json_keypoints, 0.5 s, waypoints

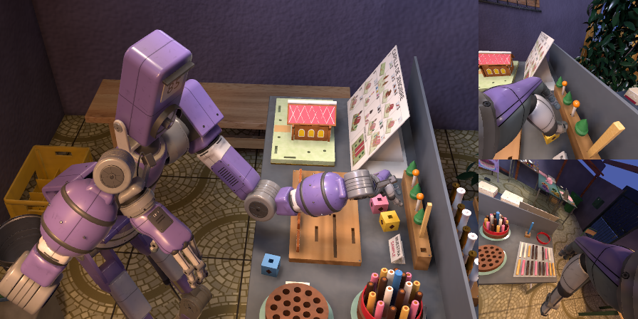R 417 -270 1284, 0 0 -100, 100 0 0, 96, tips 15 -12 123, 21 106 124, 4 106 125, -13 107 122. L 616 446 955, 55 30 -78, 48 -88 0, 17, tips 15 -24 124, 15 -69 126, 7 -43 74, -10 -40 66. Base. Camera 939 -771 2171, -44 60 -66, 82 57 -3
{"right": {"points": [417.1, -269.5, 1404.3, 359.0, -269.5, 1284.3, 475.0, -269.6, 1284.3], "thumb": [15.0, -12.0, 123.1], "index": [21.1, 105.6, 124.2], "middle": [4.0, 106.3, 125.3], "ring": [-12.5, 106.7, 121.6]}, "left": {"points": [549.7, 410.2, 1048.5, 624.3, 430.2, 954.8, 606.8, 462.4, 954.9], "thumb": [15.3, -24.4, 124.2], "index": [15.0, -69.0, 125.9], "middle": [6.6, -43.1, 73.6], "ring": [-9.8, -40.2, 66.2]}, "base": [0.0, 0.0, 0.000]}

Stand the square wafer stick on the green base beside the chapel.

{"right": {"points": [416.9, -269.3, 1404.5, 358.9, -269.2, 1284.5, 474.9, -269.3, 1284.5]}, "left": {"points": [610.2, 374.0, 1022.2, 693.8, 397.8, 937.4, 676.3, 430.2, 937.3], "thumb": [15.4, -24.5, 124.2], "index": [15.0, -68.8, 125.8], "middle": [6.5, -43.2, 73.8], "ring": [-9.8, -40.2, 66.3]}}
